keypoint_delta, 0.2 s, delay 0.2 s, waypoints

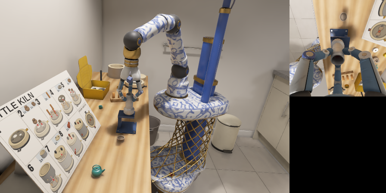R -41 357 790, 0 100 -1, -87 0 49, 28, tips 0 -22 145, 19 11 145, -19 11 145. Base. Camera 1368, 3 40 92, 100 -8 0

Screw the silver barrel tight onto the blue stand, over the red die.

R500501500475499495522499504t500514493i481491490m517489490 B500500500
